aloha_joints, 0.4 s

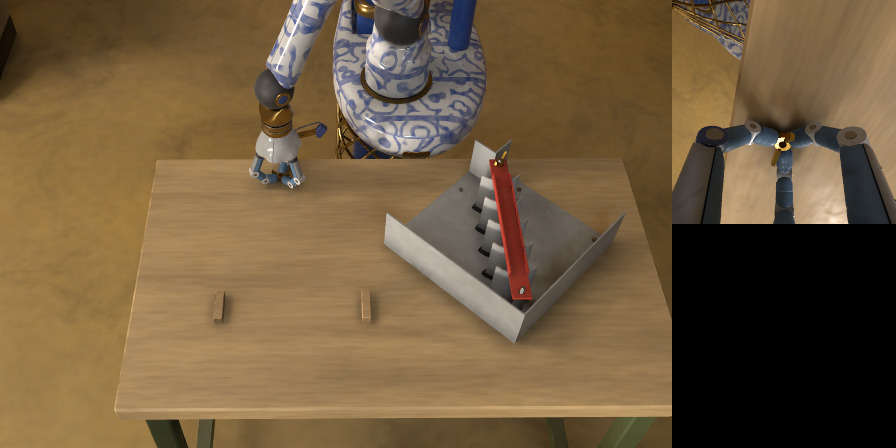R joints 31 24 -17 129 16 28 -49, 303 -252 861, 1 0 -100, 98 -20 1, 12, tips 0 -16 132, 12 7 132, -11 7 131. Torso joints 527. Base. Camera 1427 -157 2141, -62 1 -79, 1 100 1
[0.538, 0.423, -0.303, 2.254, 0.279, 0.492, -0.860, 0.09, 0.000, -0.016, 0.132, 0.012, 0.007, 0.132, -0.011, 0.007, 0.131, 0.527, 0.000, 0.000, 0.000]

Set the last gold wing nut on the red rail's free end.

[0.366, 0.274, -0.325, 2.226, 0.145, 0.660, -0.726, 0.00, 0.000, -0.011, 0.130, 0.006, 0.003, 0.128, -0.006, 0.003, 0.127, 0.527, 0.000, 0.000, 0.000]
